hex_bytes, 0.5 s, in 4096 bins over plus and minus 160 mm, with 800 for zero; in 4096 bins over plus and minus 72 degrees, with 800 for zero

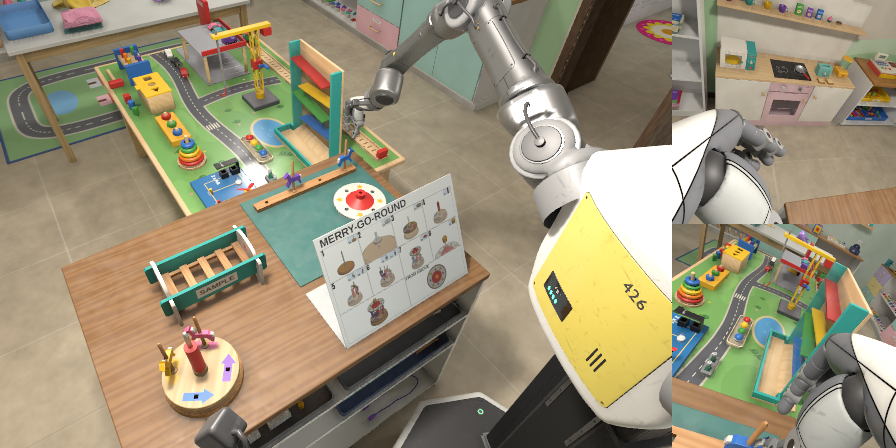R 70 822 1157, -14 99 -6, -39 0 92, 14, tips 15 30 134, 16 72 136, 7 47 80, -11 43 71. L -137 450 107, -24 67 70, 78 -30 56, 104, tips 9 10 133, 25 -112 135, 7 -113 135, -11 -113 131. Base. Camera 1009, 2 73 68, 100 -3 0

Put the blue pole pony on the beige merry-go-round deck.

76585B8837E87F681BDEB800800800800800800800800800800800800800800800800800800000800800800800800800800800800800800800800800800
